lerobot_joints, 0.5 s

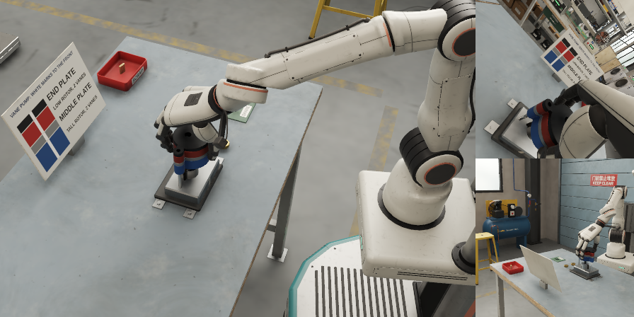R joints -12 2 109 -50 53 30, 617 30 128, -6 -19 -98, 96 -27 0, 77, tips 22 17 177, 34 115 178, 9 115 178, -14 61 80, -31 59 73. Torso joints 403. Base. Camera 479 975 1097, 2 -69 -72, -100 -7 4
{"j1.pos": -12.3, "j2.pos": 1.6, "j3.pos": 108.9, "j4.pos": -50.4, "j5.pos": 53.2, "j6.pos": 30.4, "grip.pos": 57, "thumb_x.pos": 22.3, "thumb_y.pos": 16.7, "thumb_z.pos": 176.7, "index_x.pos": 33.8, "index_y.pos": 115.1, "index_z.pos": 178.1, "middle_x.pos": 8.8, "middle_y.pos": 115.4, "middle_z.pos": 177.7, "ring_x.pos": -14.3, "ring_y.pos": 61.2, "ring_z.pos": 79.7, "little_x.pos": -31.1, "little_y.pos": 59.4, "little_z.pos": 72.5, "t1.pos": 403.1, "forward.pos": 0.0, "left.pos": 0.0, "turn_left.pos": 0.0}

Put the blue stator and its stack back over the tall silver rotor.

{"j1.pos": -12.4, "j2.pos": 2.0, "j3.pos": 109.9, "j4.pos": -51.1, "j5.pos": 51.7, "j6.pos": 32.3, "grip.pos": 46, "thumb_x.pos": 24.7, "thumb_y.pos": 59.5, "thumb_z.pos": 167.5, "index_x.pos": 31.6, "index_y.pos": 91.4, "index_z.pos": 174.1, "middle_x.pos": 8.8, "middle_y.pos": 93.9, "middle_z.pos": 172.6, "ring_x.pos": -14.5, "ring_y.pos": 61.6, "ring_z.pos": 79.3, "little_x.pos": -30.3, "little_y.pos": 58.9, "little_z.pos": 73.0, "t1.pos": 403.4, "forward.pos": 0.2, "left.pos": 0.0, "turn_left.pos": 0.0}
